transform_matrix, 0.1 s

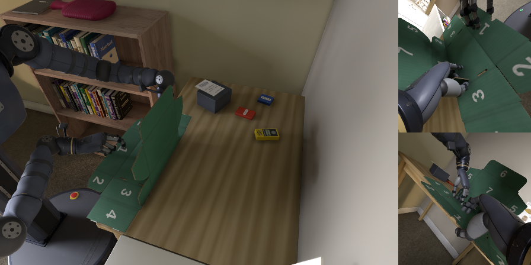R 340 184 802, 54 29 -79, 70 37 61, 48, tips 16 14 124, 24 78 125, 6 77 125, -10 40 66, -21 39 60. L 492 308 794, 18 7 -98, 3 100 7, 23, tips 17 -52 120, 21 -115 120, 3 -64 121, -13 -81 122, -27 -90 109. Base. Camera 803 -321 1505, -19 68 -71, 97 26 -1
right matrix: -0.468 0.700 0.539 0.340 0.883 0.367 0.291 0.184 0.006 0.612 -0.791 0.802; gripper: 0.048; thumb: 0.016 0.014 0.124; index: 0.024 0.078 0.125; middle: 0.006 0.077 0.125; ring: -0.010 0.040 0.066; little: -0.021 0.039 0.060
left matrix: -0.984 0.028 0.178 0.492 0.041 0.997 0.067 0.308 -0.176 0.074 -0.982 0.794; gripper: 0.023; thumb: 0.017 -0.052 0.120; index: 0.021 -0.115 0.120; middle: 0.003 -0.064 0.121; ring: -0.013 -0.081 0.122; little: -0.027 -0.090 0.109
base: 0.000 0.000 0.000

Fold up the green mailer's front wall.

right matrix: -0.468 0.749 0.469 0.358 0.884 0.396 0.250 0.184 0.001 0.531 -0.847 0.831; gripper: 0.037; thumb: 0.015 0.016 0.124; index: 0.023 0.078 0.125
left matrix: -0.987 0.024 0.158 0.491 0.044 0.991 0.124 0.313 -0.154 0.130 -0.980 0.771; gripper: 0.008; thumb: 0.018 -0.060 0.117; index: 0.025 -0.113 0.121; middle: 0.003 -0.053 0.118; little: -0.027 -0.091 0.108
